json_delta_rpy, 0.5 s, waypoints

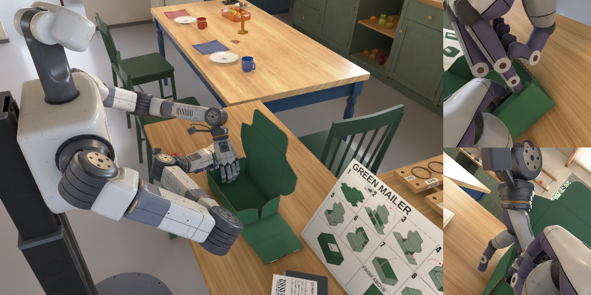R 445 80 869, 51 14 -85, 82 20 53, 0, tips 21 44 80, 17 49 125, 6 44 75, -10 40 66, -22 39 60. L 492 92 807, 0 0 -100, 7 100 0, 45, tips 15 -17 124, 21 -77 126, 3 -77 126, -12 -77 121, -28 -79 110. Base. Camera 123 -854 1700, 29 74 -60, 93 -38 -2

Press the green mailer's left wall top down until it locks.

{"right": {"position": {"x": 0.4, "y": -20.7, "z": 22.2}, "rotation": {"roll": -1.5, "pitch": 1.8, "yaw": 2.4}, "thumb": {"thumb_x": -0.2, "thumb_y": -0.1, "thumb_z": 0.2}, "index": {"index_x": 3.0, "index_y": -14.2, "index_z": -5.9}, "middle": {"middle_x": 0.0, "middle_y": -0.2, "middle_z": 0.2}, "ring": {"ring_x": 0.0, "ring_y": 0.0, "ring_z": 0.5}, "little": {"little_x": 0.1, "little_y": 0.0, "little_z": -0.1}}, "left": {"position": {"x": 2.2, "y": 0.7, "z": -1.6}, "rotation": {"roll": 0.0, "pitch": 0.1, "yaw": 0.0}, "thumb": {"thumb_x": -0.4, "thumb_y": 0.2, "thumb_z": 0.0}, "index": {"index_x": 0.3, "index_y": -0.7, "index_z": 0.2}, "middle": {"middle_x": 0.0, "middle_y": -0.1, "middle_z": 0.0}, "ring": {"ring_x": 0.1, "ring_y": 0.4, "ring_z": 0.0}, "little": {"little_x": 0.0, "little_y": -0.1, "little_z": 0.0}}, "base": {"forward": 0.0, "left": 0.2, "turn_left": 0.0}}
